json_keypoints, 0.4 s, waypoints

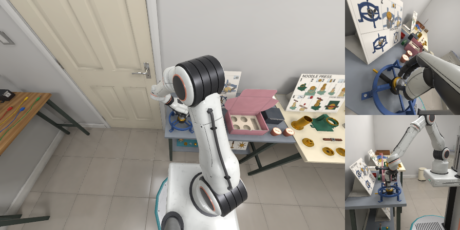R 545 117 98, 1 -5 -100, 10 -99 6, 30, tips 22 41 176, 34 91 177, 8 95 178, -14 59 85, -31 57 78. Base. Camera 14 161 829, 58 3 -81, 5 -100 0
{"arm": {"points": [544.0, 123.6, 218.2, 542.9, 142.1, 97.0, 548.1, 92.0, 99.8], "thumb": [21.9, 41.2, 176.1], "index": [33.5, 91.2, 177.2], "middle": [8.0, 94.7, 178.0], "ring": [-14.1, 58.7, 84.7], "little": [-30.6, 56.8, 77.7]}, "base": [0.0, 0.0, 0.000]}

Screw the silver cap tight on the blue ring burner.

{"arm": {"points": [537.3, 121.8, 217.1, 532.0, 138.6, 95.9, 548.1, 92.5, 98.7], "thumb": [21.7, 41.7, 176.6], "index": [33.6, 92.5, 177.8], "middle": [8.7, 91.9, 178.2], "ring": [-14.0, 57.1, 93.0], "little": [-29.8, 54.5, 81.9]}, "base": [0.0, 0.1, 0.001]}
